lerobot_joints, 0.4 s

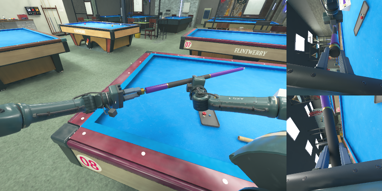R joints 58 81 -80 112 -17 -69 16, 525 -519 239, 81 -59 -6, -7 1 -100, 25. L joints 90 2 -121 61 49 42 123, 533 -194 244, 1 -100 -1, 27 1 -96, 26. Torso joints 371. Base. Head -24 36. Camera 110 -36 553, 74 -33 -59, -41 -91 0
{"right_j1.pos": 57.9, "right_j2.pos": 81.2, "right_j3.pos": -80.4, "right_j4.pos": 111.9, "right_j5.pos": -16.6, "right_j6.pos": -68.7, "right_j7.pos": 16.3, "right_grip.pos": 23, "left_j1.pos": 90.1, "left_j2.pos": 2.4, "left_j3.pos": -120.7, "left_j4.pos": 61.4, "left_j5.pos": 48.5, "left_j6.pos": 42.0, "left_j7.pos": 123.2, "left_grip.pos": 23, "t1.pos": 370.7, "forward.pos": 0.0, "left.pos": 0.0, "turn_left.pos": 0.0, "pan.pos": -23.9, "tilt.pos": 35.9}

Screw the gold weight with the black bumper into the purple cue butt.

{"right_j1.pos": 57.9, "right_j2.pos": 80.9, "right_j3.pos": -80.4, "right_j4.pos": 112.8, "right_j5.pos": -16.8, "right_j6.pos": -69.0, "right_j7.pos": 16.2, "right_grip.pos": 1, "left_j1.pos": 90.3, "left_j2.pos": 3.3, "left_j3.pos": -120.5, "left_j4.pos": 62.8, "left_j5.pos": 48.4, "left_j6.pos": 42.0, "left_j7.pos": 122.8, "left_grip.pos": 0, "t1.pos": 370.8, "forward.pos": -0.1, "left.pos": -0.1, "turn_left.pos": 0.0, "pan.pos": -23.9, "tilt.pos": 35.9}
